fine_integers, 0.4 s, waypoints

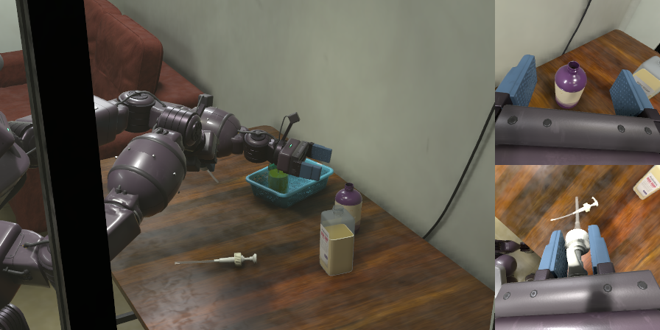R 698 212 344, 0 67 -74, 99 9 8, 28. L 870 592 182, 99 -2 -14, -2 -100 -2, 94. Camera 1289 -1254 1115, -28 85 -44, 95 31 -1
69840,21238,34359,-17001,-19112,-7299,2825,86977,59217,18232,23699,-454,20561,9400

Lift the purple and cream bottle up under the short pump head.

72712,19396,39016,-17186,-23172,-5961,0,92261,59182,11952,23709,-457,20554,9400
